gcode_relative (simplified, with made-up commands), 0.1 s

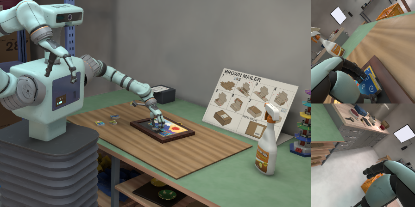R 363 -392 536, 0 0 -100, 100 0 0, 81, tips 13 -10 103, 18 89 104, 3 90 105. L 282 492 56, 17 -8 -98, -90 40 -19, 32, tips 13 -17 104, 17 -62 105, 4 -62 105. Base. Camera 1137 -1366 874, -40 86 -32, 90 44 5

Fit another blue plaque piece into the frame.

T2 G91 G1 X0.2 Y0.4 Z-1.5 A0.2 B0.2 C0.0 S17.4
